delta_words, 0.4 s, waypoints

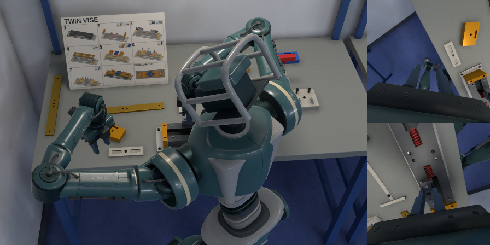R 14 1312 1166, 0 100 0, -8 0 -100, 20. L -285 1234 976, 0 100 1, 63 -1 78, 39. Base. Camera 1409, 0 75 66, 100 1 0

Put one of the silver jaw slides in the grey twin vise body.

R left 3 down 8 near 15 ccw 8 close 10 L right 0 tipaway 0 B500500500
